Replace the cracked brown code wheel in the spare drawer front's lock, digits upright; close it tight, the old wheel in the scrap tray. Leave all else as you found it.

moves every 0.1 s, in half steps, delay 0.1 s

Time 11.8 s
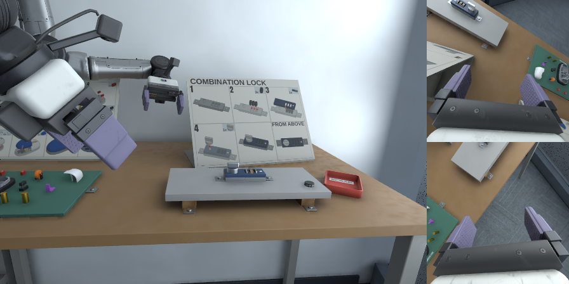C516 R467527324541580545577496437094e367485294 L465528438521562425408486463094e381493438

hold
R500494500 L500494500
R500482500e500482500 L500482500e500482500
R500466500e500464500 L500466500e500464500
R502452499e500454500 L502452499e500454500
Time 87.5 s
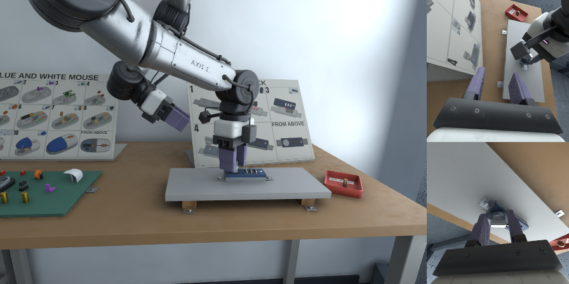C516 R514555385501600500540500592035e456474339 L484534410582557507508500400048e465461471

R500500500501388502500
R500500500501388502500e550482462
R500500500500390500500
R500500500500390500500
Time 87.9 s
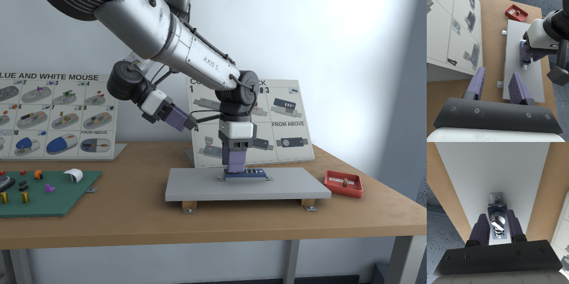C516 R514555385500600500460500591035e466470331 L484534410582557507508500400048e465461471

R499500503500390500500
R502500499500390500500e554474478
R502500499501390502500
R502500499500390500500
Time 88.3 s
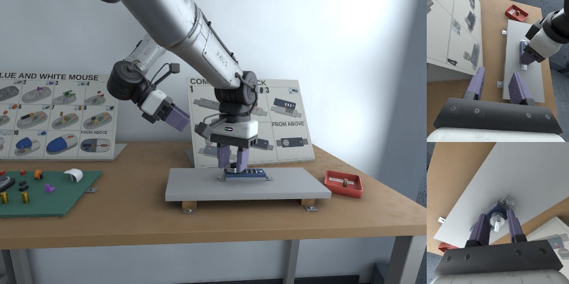C516 R514555385500600500406500533035e476465327 L484534410582557507508500400048e465461471

R499500503500388500500
R498500501500388500500
R502500499500390500500e555468498
R502500499500390500500e540476502
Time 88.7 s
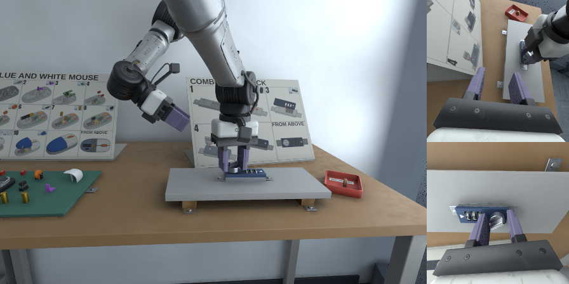C516 R514555385501600500412501453035e487460326 L484534410582557507508500400048e465461471

R502500499498390501500e514490501
R497500499498390501500e504498500
R497500502500390500500e503498501
R501500502500390500500e500500500
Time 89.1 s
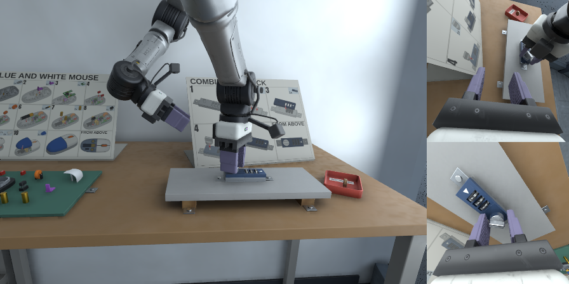C516 R514555385500600500475500403035e489458326 L484534410582558507508500400048e465461471

R500500500500390500500e500500500
R500500500500388500500e504498500
R500500500500390500500
R500500500500426500500
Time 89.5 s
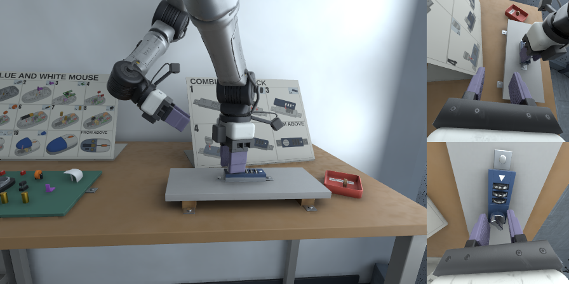C516 R514555385500600500553500415035e491457326 L484534410582558507508500400048e465461471

R502500499500470500500
R499500498
R500500500500500500465
hold
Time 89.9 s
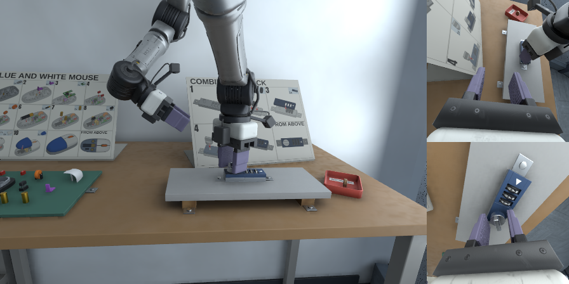C516 R514555385500600500564500423035e493456327 L484534410582558507508500400048e465461471

hold
hold
hold
hold
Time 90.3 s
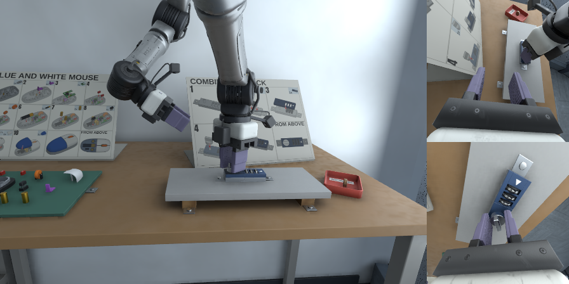C516 R514555385500600500564500423026e493456327 L484534410582557507508500400048e465461471

R500500500500504500500
R500500500500538500500
R500500500500580500500
R500500500500604500500
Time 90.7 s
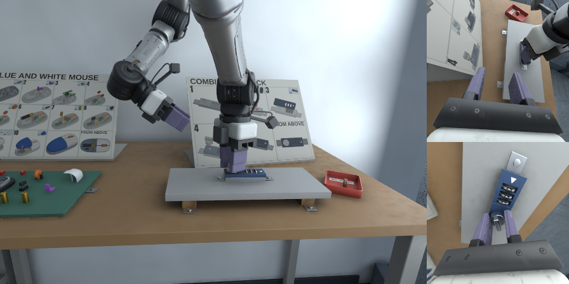C516 R514555385500600500548500412026e491457326 L484534410582558507508500400048e465461471

R500500500500610500500
R500500500500612500500
R502500499500612500500
R502500499500610500500
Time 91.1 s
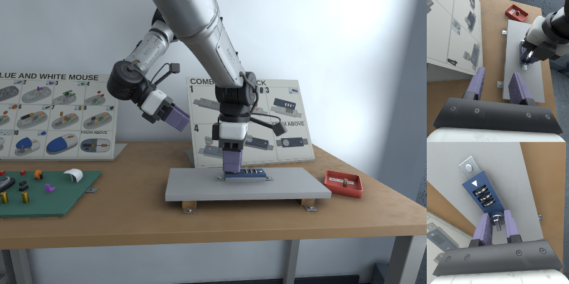C516 R514555385500600500459500409026e478465327 L484534410581558507508500400048e465461471

R501500497500610500500
R501500497500610500500
R501500497500610500500
R501500497500612500500
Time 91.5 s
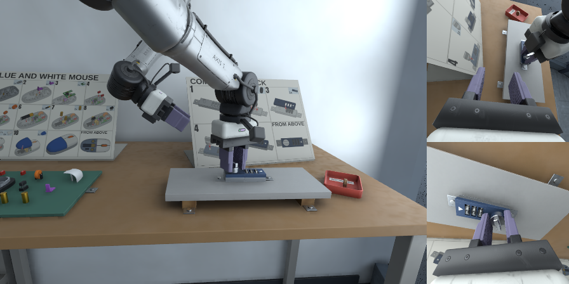C516 R514555386500600500406500467026e468470331 L484534410582558507508500400048e465461471

R500500496500612500500
R500500496500610500500
R498500497500610500500
R498500497500610500500
